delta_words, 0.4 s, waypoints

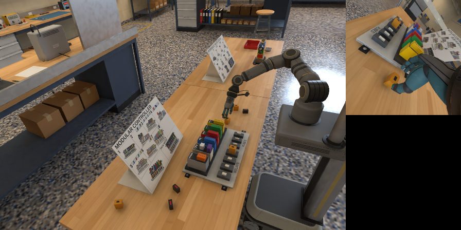R 282 824 1075, 0 100 0, -64 0 -77, 46, tips 13 10 104, 18 68 105, 3 68 105. Base. Camera 889, -4 60 80, 100 7 0

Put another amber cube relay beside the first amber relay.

R down 31 near 1 tipaway 0 close 10t500503501i500497501m500497501
